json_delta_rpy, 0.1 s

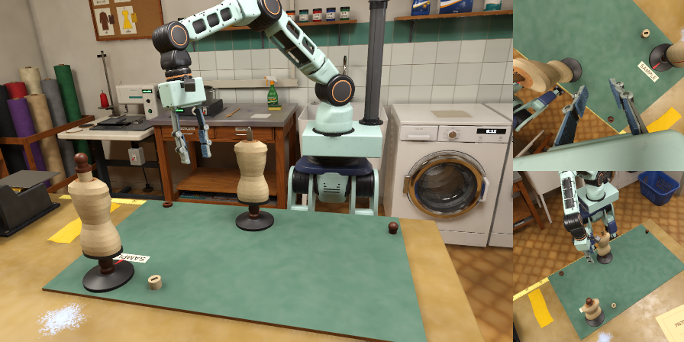R 508 -328 239, 8 14 -99, 82 -57 -1, 51. Base. Camera 1316 48 517, -90 -24 -36, -24 97 -5

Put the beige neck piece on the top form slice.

{"arm": {"position": {"x": 16.2, "y": -6.5, "z": -18.3}, "rotation": {"roll": 1.0, "pitch": -1.0, "yaw": -6.6}, "grip": 0.35}}
